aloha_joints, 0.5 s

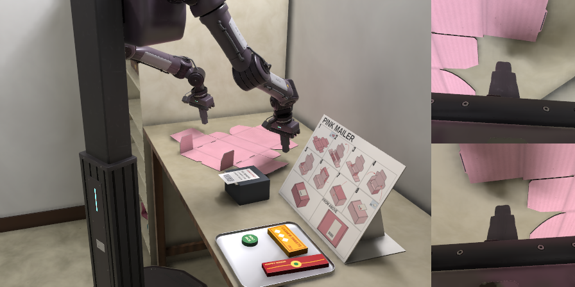R joints 23 21 -35 55 -35 -46 60, 529 -220 51, 20 1 -98, 0 100 1, 0. L joints 20 18 -28 55 -31 -49 52, 529 221 50, 20 0 -98, 0 100 0, 0. Torso joints 945. Base. Camera -938 -1311 827, 65 65 -38, 71 -71 0
[0.345, 0.318, -0.488, 0.967, -0.548, -0.863, 0.910, 0.00, 0.399, 0.364, -0.609, 0.953, -0.613, -0.802, 1.052, 0.00, 0.945, 0.000, 0.000, 0.000]

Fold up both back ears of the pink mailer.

[0.422, 0.196, -0.588, 0.738, -0.392, -0.771, 0.842, 0.00, 0.464, 0.223, -0.698, 0.722, -0.453, -0.725, 0.973, 0.01, 0.945, 0.000, 0.000, 0.000]
